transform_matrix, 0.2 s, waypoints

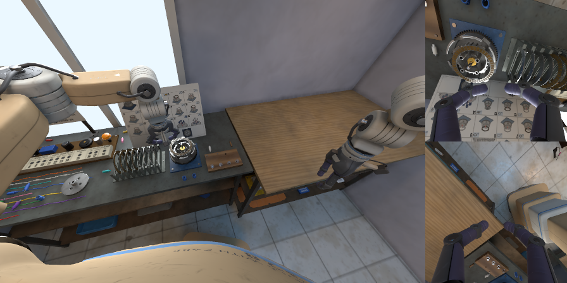R 362 -323 992, 0 0 -100, -92 39 0, 27, tips 0 -22 146, 0 22 146. L 477 275 961, 23 16 -96, -57 82 0, 27, tips 0 22 130, 0 -22 131. Base. Head 8 49. Camera 95 10 1441, 64 9 -76, 14 -99 0
right matrix: -0.385 -0.923 0.001 0.362 -0.923 0.385 0.004 -0.323 -0.004 0.001 -1.000 0.992; gripper: 0.027; thumb: 0.000 -0.022 0.146; index: 0.000 0.022 0.146
left matrix: -0.789 -0.571 0.226 0.477 -0.547 0.821 0.162 0.275 -0.278 0.004 -0.961 0.961; gripper: 0.027; thumb: 0.000 0.022 0.130; index: 0.000 -0.022 0.131
base: 0.000 0.000 0.000
head: 0.138 0.859

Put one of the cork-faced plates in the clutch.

right matrix: -0.385 -0.923 0.001 0.361 -0.923 0.385 0.003 -0.324 -0.003 0.000 -1.000 0.992; gripper: 0.028; thumb: 0.000 -0.021 0.145
left matrix: -0.821 -0.571 0.006 0.486 -0.571 0.821 0.008 0.274 -0.009 0.003 -1.000 0.925; thumb: 0.000 0.023 0.130
head: 0.135 0.860
